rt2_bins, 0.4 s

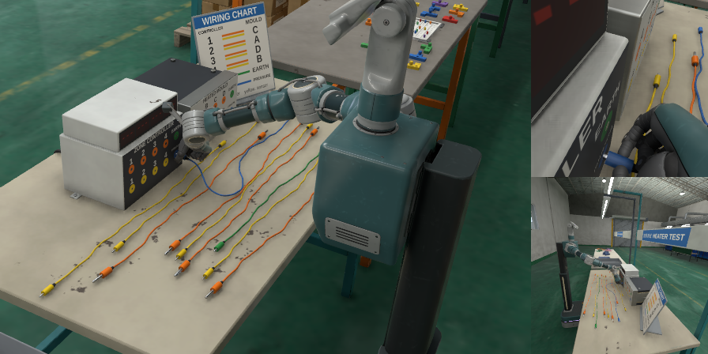R 695 -411 890, 45 7 -89, -2 -100 -9, 0, tips 16 37 105, 18 59 107, 6 45 63, -10 43 56, -22 42 51. Base. Camera -225 1110 1948, 34 -78 -53, -90 -43 7

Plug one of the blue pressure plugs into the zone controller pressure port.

0 136 131 129 128 128 128 255 128 128 128 128 128 128 128 128 128 128 128 128 128 128 128 128 128 128
